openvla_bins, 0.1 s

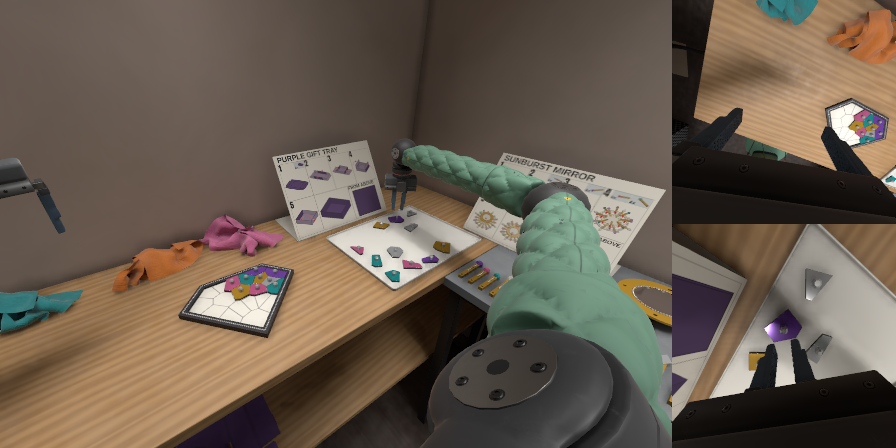R 234 -67 1099, -1 88 48, 99 7 -11, 20. L -535 24 476, 0 87 49, 67 -36 64, 110. Base. Camera 552, 0 -87 -49

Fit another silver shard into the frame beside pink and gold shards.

141 124 139 128 130 130 47 128 128 128 128 128 128 255 128 128 128
